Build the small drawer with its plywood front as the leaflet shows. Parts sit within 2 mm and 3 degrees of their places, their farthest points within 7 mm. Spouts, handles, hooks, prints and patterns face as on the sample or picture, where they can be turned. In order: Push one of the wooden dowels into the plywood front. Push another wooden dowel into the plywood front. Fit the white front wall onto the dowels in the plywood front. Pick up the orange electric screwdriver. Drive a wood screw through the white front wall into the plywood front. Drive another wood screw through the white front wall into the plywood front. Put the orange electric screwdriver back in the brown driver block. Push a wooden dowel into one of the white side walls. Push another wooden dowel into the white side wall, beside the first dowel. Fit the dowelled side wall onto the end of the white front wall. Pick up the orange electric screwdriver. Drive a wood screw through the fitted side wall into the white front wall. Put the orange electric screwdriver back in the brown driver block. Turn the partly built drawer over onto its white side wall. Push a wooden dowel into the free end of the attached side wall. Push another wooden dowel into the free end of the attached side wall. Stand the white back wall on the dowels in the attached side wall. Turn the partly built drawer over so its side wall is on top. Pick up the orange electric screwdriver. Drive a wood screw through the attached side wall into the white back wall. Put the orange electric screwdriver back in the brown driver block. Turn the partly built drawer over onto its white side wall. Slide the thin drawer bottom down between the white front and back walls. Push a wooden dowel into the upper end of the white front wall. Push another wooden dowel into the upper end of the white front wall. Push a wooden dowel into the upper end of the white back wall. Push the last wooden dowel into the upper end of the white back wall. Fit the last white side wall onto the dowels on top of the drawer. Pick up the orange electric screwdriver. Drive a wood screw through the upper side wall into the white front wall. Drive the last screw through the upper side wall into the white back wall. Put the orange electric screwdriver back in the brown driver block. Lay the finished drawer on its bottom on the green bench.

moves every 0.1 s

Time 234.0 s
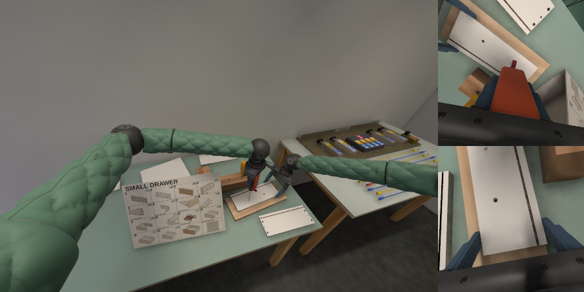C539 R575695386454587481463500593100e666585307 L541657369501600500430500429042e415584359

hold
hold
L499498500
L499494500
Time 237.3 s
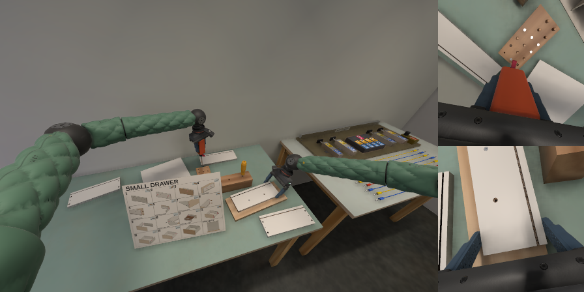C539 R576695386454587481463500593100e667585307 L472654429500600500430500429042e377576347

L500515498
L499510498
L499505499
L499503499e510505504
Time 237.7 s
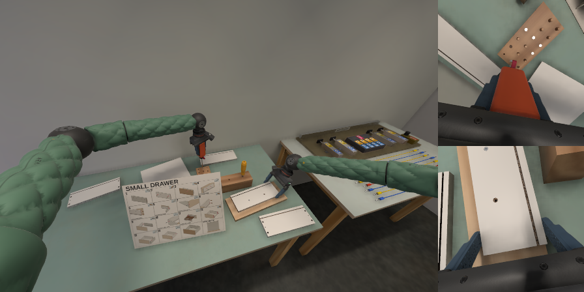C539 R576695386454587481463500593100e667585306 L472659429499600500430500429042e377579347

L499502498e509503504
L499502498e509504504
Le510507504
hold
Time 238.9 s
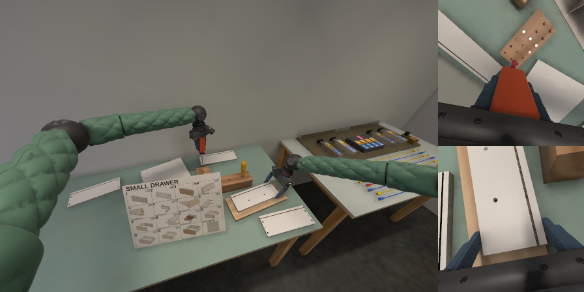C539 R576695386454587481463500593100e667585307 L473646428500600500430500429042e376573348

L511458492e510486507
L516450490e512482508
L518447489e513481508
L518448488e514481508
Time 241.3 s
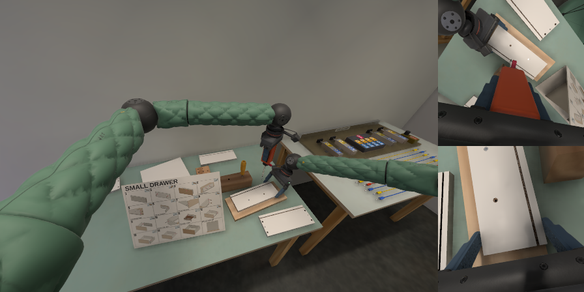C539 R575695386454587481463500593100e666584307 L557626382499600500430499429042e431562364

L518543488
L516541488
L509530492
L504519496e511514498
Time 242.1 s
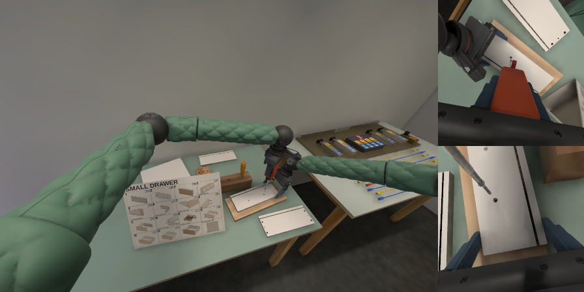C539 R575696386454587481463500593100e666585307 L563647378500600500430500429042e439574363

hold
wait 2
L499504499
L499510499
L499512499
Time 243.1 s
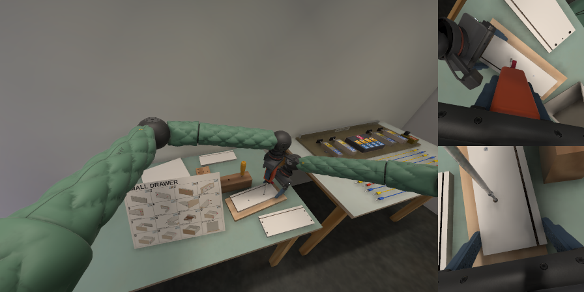C539 R575696386453586481463500593100e666585307 L564654378500600500430500429042e439579362

L499501498
hold
hold
hold
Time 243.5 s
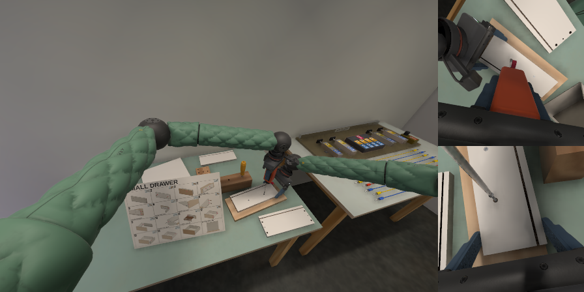C539 R575696386453586481463500593100e666585307 L564655378500600500430500429042e439579362

L499501499e507501500
L499505499
L499506499
L499504499
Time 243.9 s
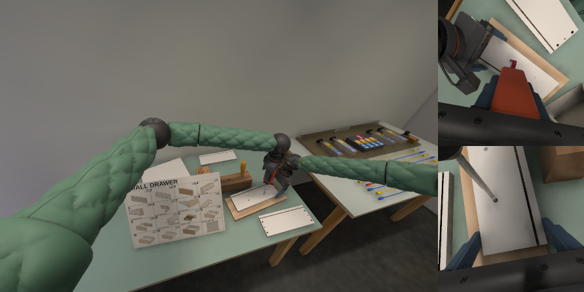C539 R575695386454586481463500593100e666585307 L564657378500600500430500429042e440579362

L499502499
hold
hold
L498501499500501500500
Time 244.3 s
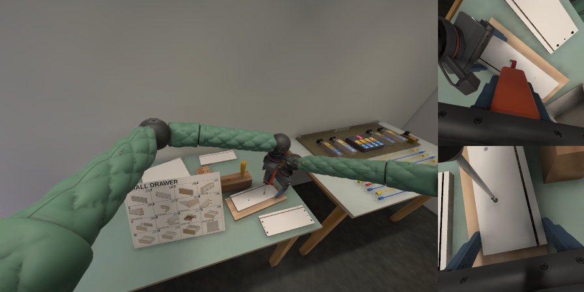C539 R575695387453586481463500593100e666585308 L564657378500600500430500429042e440579363

L498504499
L499507499
L499509499
L498511499
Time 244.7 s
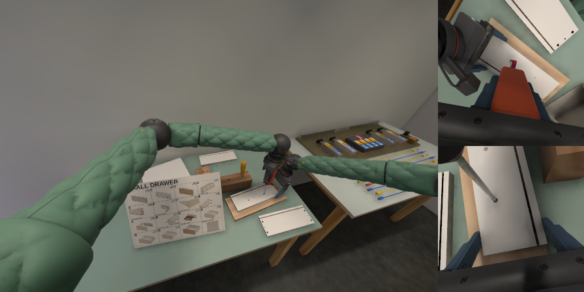C539 R575695387454587481463500593100e666585308 L564657379500600500429500429042e440580363

L498513499
hold
L498513499
L498514499
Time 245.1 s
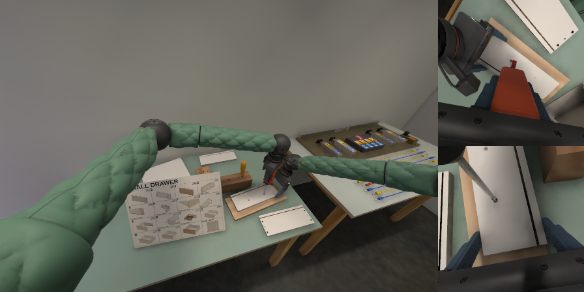C539 R575695387454587481463500593100e666585309 L564657379499600500429500429042e441580363

hold
hold
hold
hold
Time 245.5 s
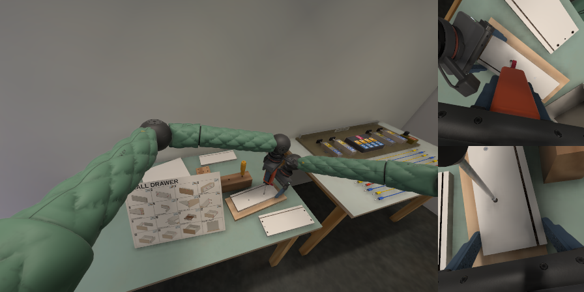C539 R575695388454587481463500593100e666585309 L564658379499600500429499429042e441580363

L498513499
hold
L498513499
hold
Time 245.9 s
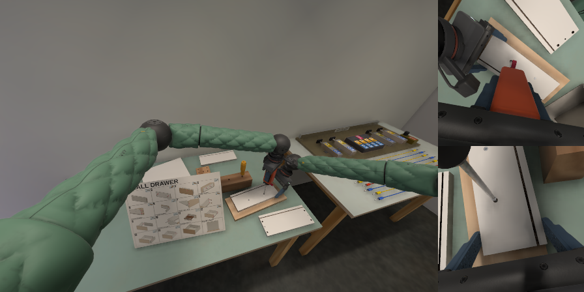C539 R575695387454587481463500593100e666585309 L564658379499600500430499429042e441581363

L498513499
hold
L498513499
L498513499
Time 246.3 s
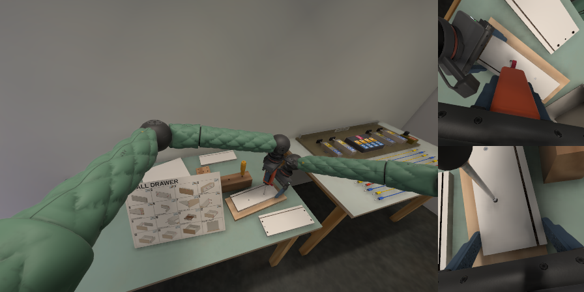C539 R575695387454587481463500593100e666585309 L564659379499600499430499429042e441581363

L498513499
L498513499
L498513499
L498513499
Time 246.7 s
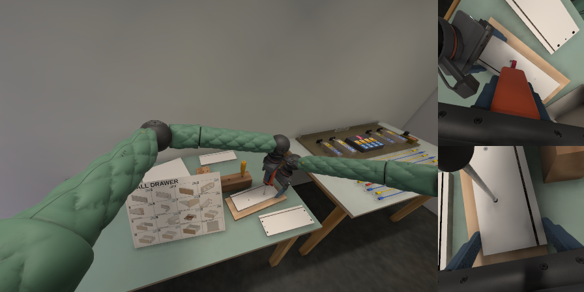C539 R575695387454587482463500593100e666585309 L564659379499600499430499429042e441581363

L498513499
L498514499
hold
hold
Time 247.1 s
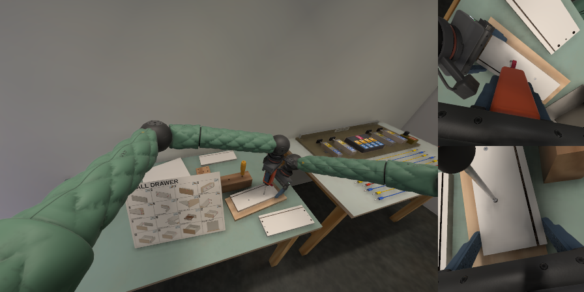C539 R575695388454587482463500593100e666585309 L564659379499600499430499429042e441582363

hold
L498513499
L498514499
hold
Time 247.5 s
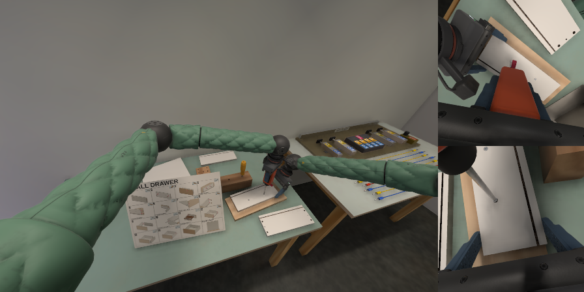C539 R575695387454587482463500593100e666585309 L564660379499600499430499429042e441582363

hold
L498514498
hold
hold
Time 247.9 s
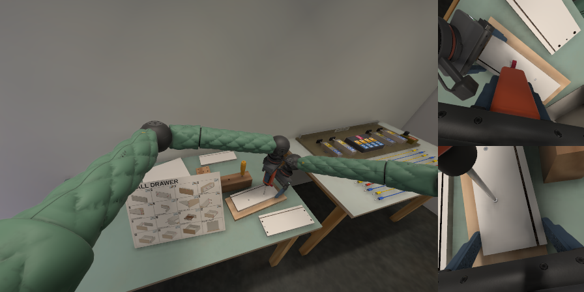C539 R575695387454587482463500593100e666585309 L564660379499600500430499429042e441582363

L498514499
hold
hold
hold
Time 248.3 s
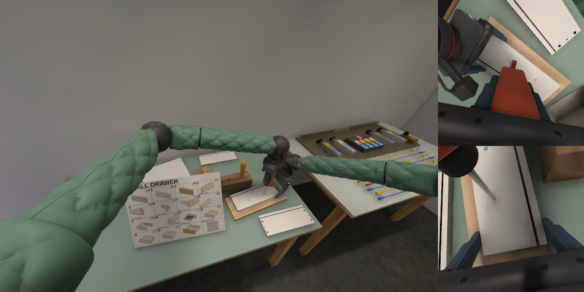C539 R575695387454587482463500593100e666585309 L564660379499600499430499429042e441582363

L498514499
hold
hold
L498507498
L498499498
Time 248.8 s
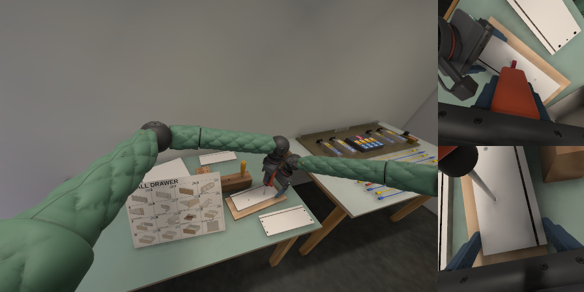C539 R575695387454587482463500593100e666585308 L564660379500600500430499428042e441582363

L498492498
L498486498
L498486498
hold
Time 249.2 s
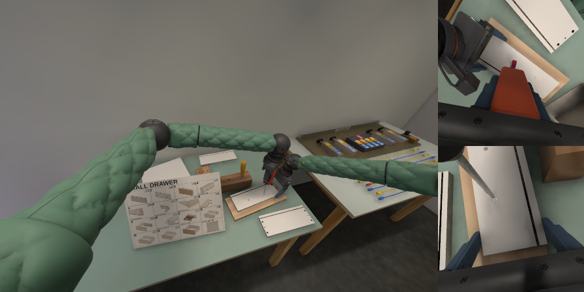C539 R575695386454587481463500593100e666585307 L563657378500600500429500429042e439580362

hold
hold
R499499499500500500510 L499490499
L496482500
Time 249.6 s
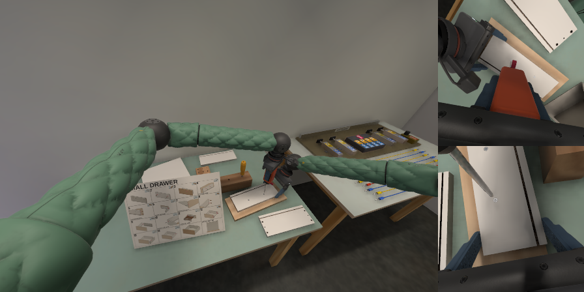C539 R575695386454587481463500593103e666585307 L563655378500600500429500429042e439580362

L487475503500503500500e493488502
L477472507500507500500e484485502
L469467511500510499500e477482502
R499498499 L464464512500511500500
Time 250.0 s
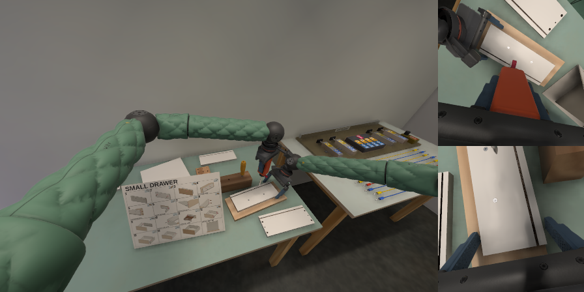C539 R575695387453587481463500593110e666584307 L553643382500600501422501437042e430572363

L460466514500512500500
L457469515500513500500
L454482516500514500500e465493495
L451493518500515500500e466497494
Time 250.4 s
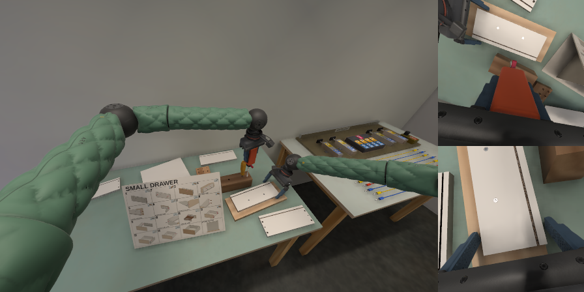C539 R575696386453587481463500593110e666585307 L536634389500600501411501454042e414566362

L451507517500514500500e468503493
L453516516500513501500e470510492
L461517514500512501500e478512493
L469517511500510500500e483511494
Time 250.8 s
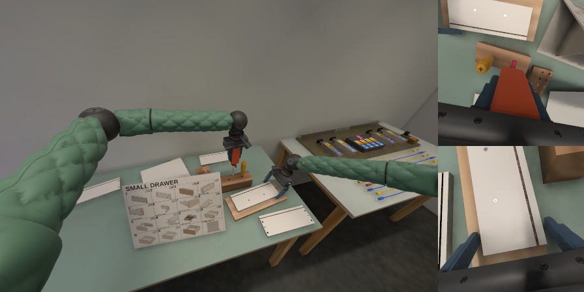C539 R575695386453587481463500593110e667585307 L518640396500600500404500471042e400567358

L482515506e493510497
L492513501e503511500
L499507498e506509501
Le507504502
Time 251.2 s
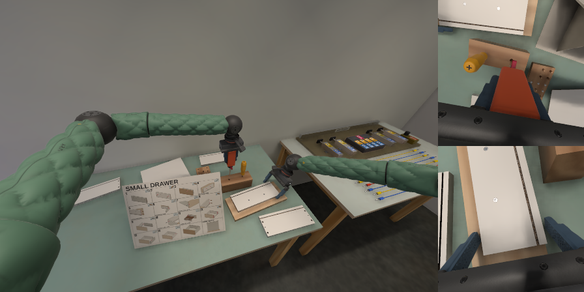C539 R576695386453587481463500593110e667585307 L515645397500600500403500474042e396570357

hold
hold
hold
hold
L498503500
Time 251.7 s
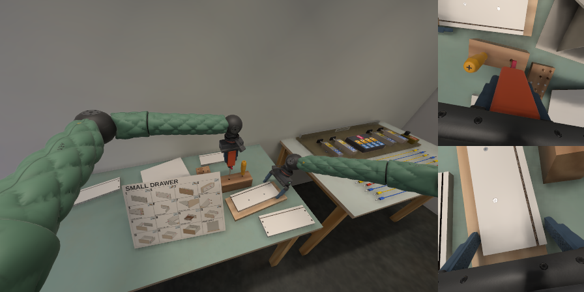C539 R575695386453587481463500593110e667585307 L515645397500600500404500474042e396569357

L498508500500501500500
L499511500
L499511499
L499513499
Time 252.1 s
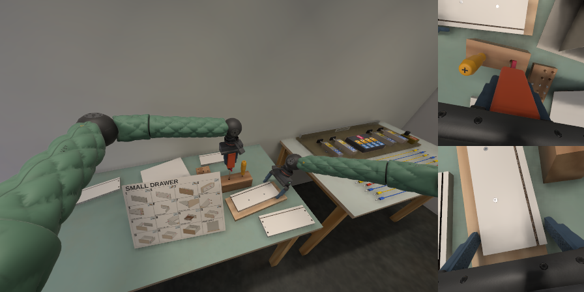C539 R575695386453587481463500593110e667585307 L515650397500600500403500475042e397572357

L499514499
L499517498
L499524498
L499533499500500500500e510520500
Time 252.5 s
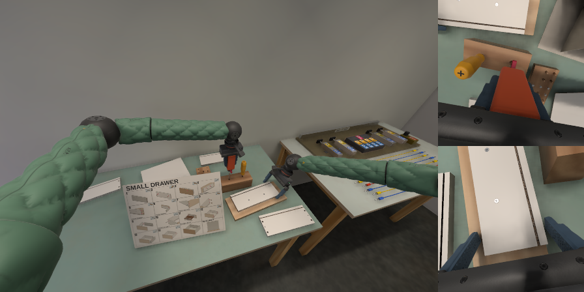C539 R576695387453587482463500593110e667585308 L515654398499600501403500474042e398575358

L499536500e510520500
L499515501
L498506499
L498499498
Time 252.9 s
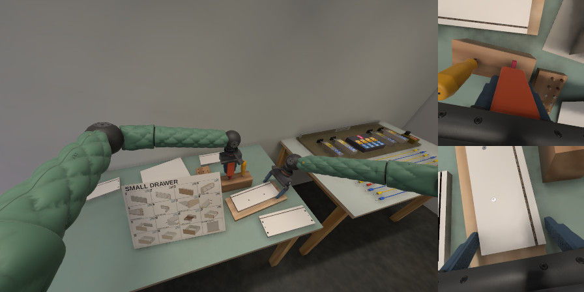C539 R575695386453586481463500593110e667585306 L515666397500600500403500475042e399580355

L499498497501500500522
hold
hold
hold
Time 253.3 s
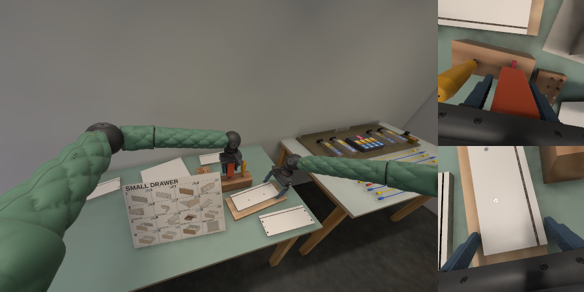C539 R575695387453587481463500593110e667585307 L515666398500600501403500475064e399580356

hold
hold
hold
R503491500 L499490499
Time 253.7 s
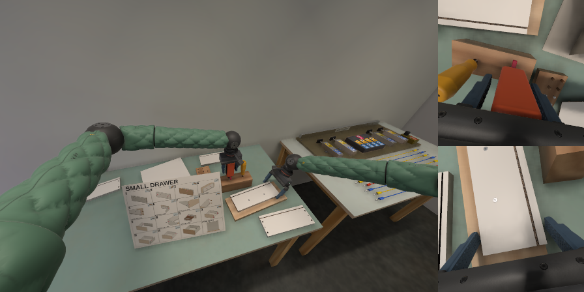C539 R575695386453587481463500593110e667585307 L515666397500600500403500475064e399580356

R507483502 L499481499
R511477503 L499473499
R512475503 L498472498
R511474501501499499500 L499471498e504488503
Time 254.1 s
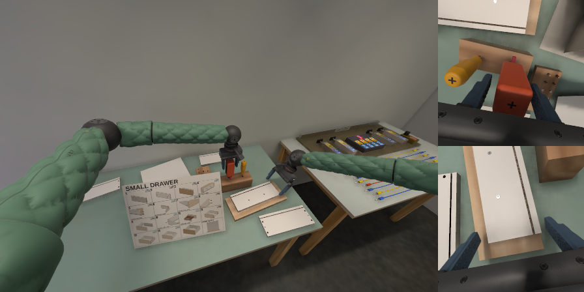C539 R580687388454587481463500593110e670581304 L515657397500600501403500475064e397576356

R511473499502498499500 L499471499e504487503
R513469493504494498500 L498470499e504486503
R514465488507489497500 L497472499
R516459483509486496500 L492474503500503500500
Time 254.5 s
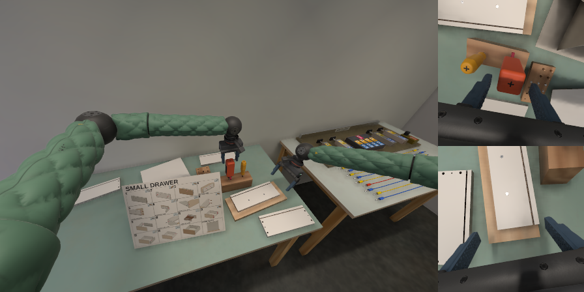C539 R584677387456588483457497590110e675575298 L514647397500600500403500475064e396569357

R516457480509484496500e513481482 L485481507500507500460
R517456480509484496500e512480482 L473489514500512500460
R517455480509483495500 L462495521500516500460
R516457480508483495500 L459501523500518500476
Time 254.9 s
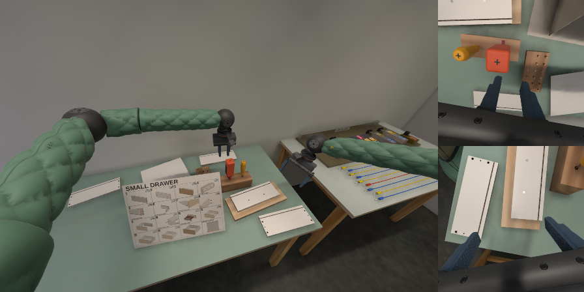C539 R592659379465593487438488577110e682566287 L506640403500600501401500487032e388566355

R516456480508483495500 L460505523500519500500
R518456480507483495500 L464511520500520500500e487504494
R518457479506483494500 L469518517500520500500
R518455479506483494500e508487480 L473527515500520500500
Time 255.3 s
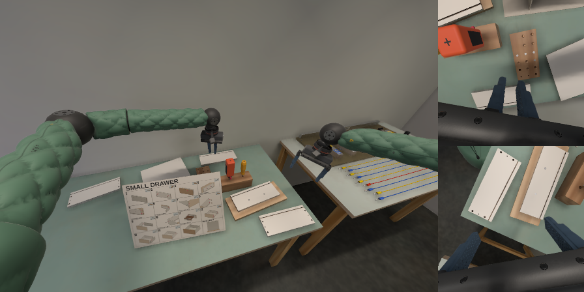C539 R601639370477597491418486555110e688560275 L490645413500600500402500519019e381567351

R517456480506483494500 L477534512500519500500
R516456480506483494500 L480540510500519500500
R517456480505482494500 L481545509501520500500
R517455480504483494500 L484545509501519500500e509523501
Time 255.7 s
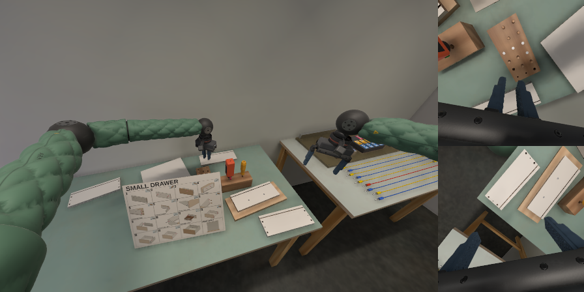C539 R608621362487599495405489531110e691556263 L481662418500600500411500546019e378575349

R516456480504483494500 L484544508500519500500e510523501
R515458481504484494500 L485542508500518500500e511523501
R515462483503485494500 L486539507501516500500e509520500
R510471487502488495500 L491530504501510500500
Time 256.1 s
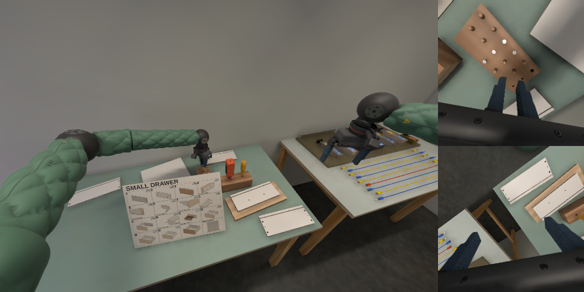C539 R615604355497600499400497507110e693554253 L475681422500600500426500568019e380583349

R507480490501492496500 L496520501
R502489495 L499510499500501500500
R500496498
hold
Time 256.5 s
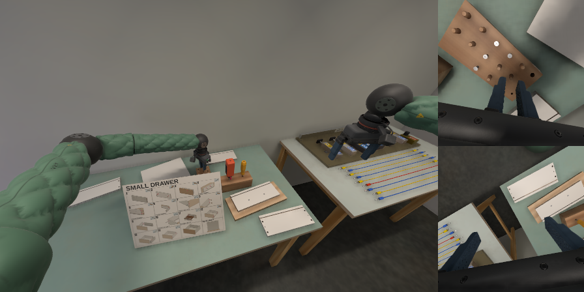C539 R617599352500600500400500500110e694554251 L474687423500600500429500570019e381586349

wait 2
L499498499
hold
L499501499
L499506499
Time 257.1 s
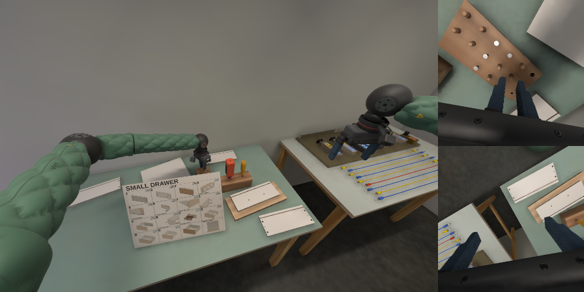C539 R617599352500600500400500500110e693554251 L474687423500600500429500570019e381586348

L499511499501500500500
L499513499
L499512499
L499509499
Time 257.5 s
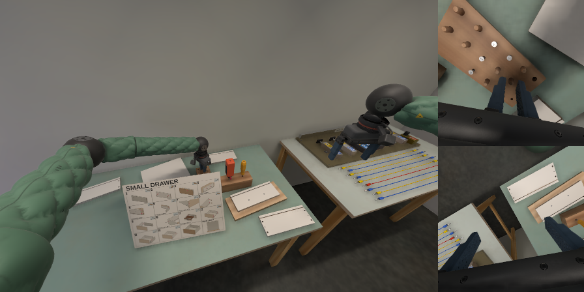C539 R617599352500600500400500500110e693554251 L474692423500600500429500570019e382589348

L499505499
hold
hold
L499498499500500499481
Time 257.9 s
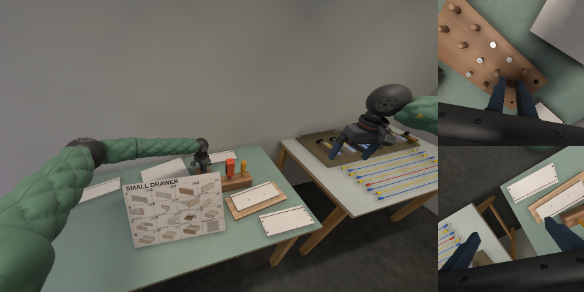C539 R617599352500600500400500500110e693554251 L474694423500600500429500570019e382590348

hold
L499499499500500500500
hold
hold
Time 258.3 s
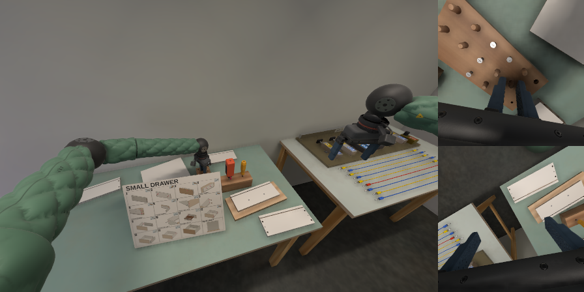C539 R617599352500600500400500500110e693554251 L474694423500600500429500570019e382590348

L499498499
hold
hold
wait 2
L499491499
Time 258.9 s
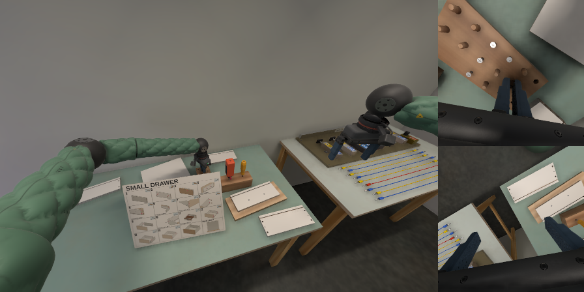C539 R617599352500600500400500500110e693554251 L474694423500600500429500570006e382590348

L499482499e503493503
L496476498e500489503
L491476496e495490500
L478483494e487494495
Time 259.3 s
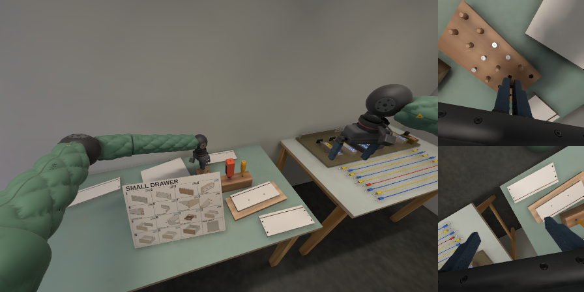C539 R617599352500600500400500500110e693554251 L472686422500600501429500570006e379585348

L464490492e478496489
L453497489e471497484
L448499488e469499481
L446500487e469498480
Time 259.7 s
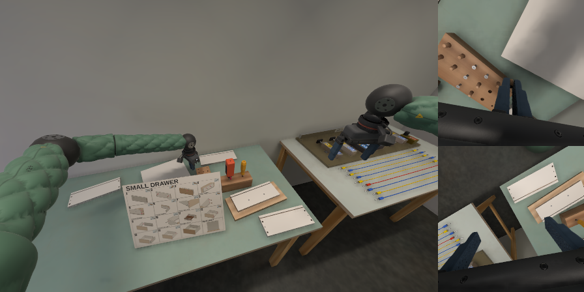C539 R617599352500600500400500500110e694554251 L455684418500600501429500570006e365583340

L446499487e470497479
L447498487e471498478
L447498488e473499478
L447499488e474497478
